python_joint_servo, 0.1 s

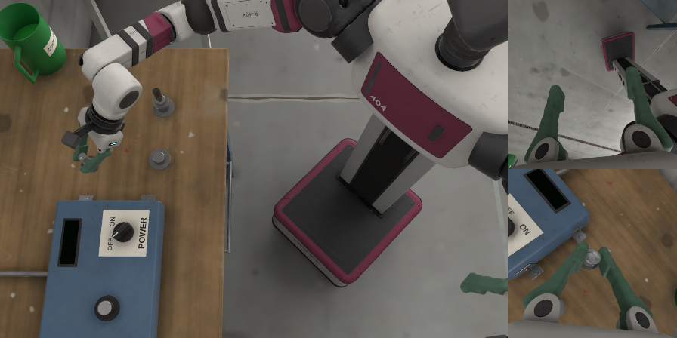R joints 19 54 84 -132 65 8, 544 -418 106, 64 -8 -76, -12 -99 0, 15. L joints 14 135 117 -43 84 -157, 270 287 368, 0 0 -100, 0 -100 0, 100. Torso joints 838. Camera 516 66 1050, -21 -23 -95, -71 70 -1
right.servo_j([0.333, 0.940, 1.461, -2.306, 1.128, 0.144])
right.gripper.move(0.015)
left.servo_j([0.249, 2.356, 2.047, -0.755, 1.463, -2.737])
left.gripper.move(0.100)
torso.move(0.838)

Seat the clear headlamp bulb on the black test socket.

right.servo_j([0.480, 0.874, 1.385, -2.321, 1.207, 0.045])
right.gripper.move(0.000)
left.servo_j([0.252, 2.352, 2.045, -0.757, 1.466, -2.736])
